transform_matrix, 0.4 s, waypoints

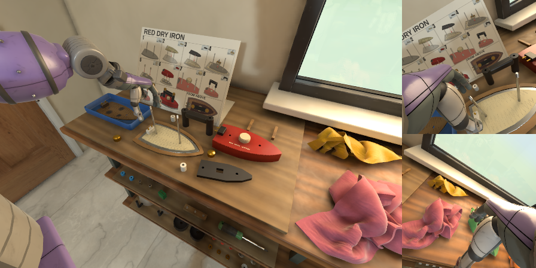R 462 -202 218, 0 0 -100, 100 0 0, 96, tips 15 -12 123, 21 106 124, 4 106 125, -13 107 122. L 421 486 125, 4 -12 -99, -96 -27 0, 66, tips 15 -6 124, 23 -87 126, 6 -88 125, -10 -40 66. Base. Head 41 43. Camera 175 54 458, 55 48 -68, 65 -76 0
right matrix: 0.000 1.000 -0.001 0.462 1.000 0.000 0.000 -0.202 0.000 -0.001 -1.000 0.218; gripper: 0.096; thumb: 0.015 -0.012 0.123; index: 0.021 0.106 0.124; middle: 0.004 0.106 0.125; ring: -0.013 0.107 0.122
left matrix: 0.268 -0.963 0.037 0.421 -0.954 -0.271 -0.125 0.486 0.130 -0.002 -0.991 0.125; gripper: 0.066; thumb: 0.015 -0.006 0.124; index: 0.023 -0.087 0.126; middle: 0.006 -0.088 0.125; ring: -0.010 -0.040 0.066
base: 0.000 0.000 0.000
head: 0.713 0.751

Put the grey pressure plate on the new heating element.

right matrix: 0.000 1.000 -0.001 0.461 1.000 0.000 0.000 -0.202 0.000 -0.001 -1.000 0.218
left matrix: 0.330 -0.943 0.034 0.431 -0.940 -0.332 -0.082 0.397 0.089 -0.005 -0.996 0.172; gripper: 0.067
head: 0.712 0.751
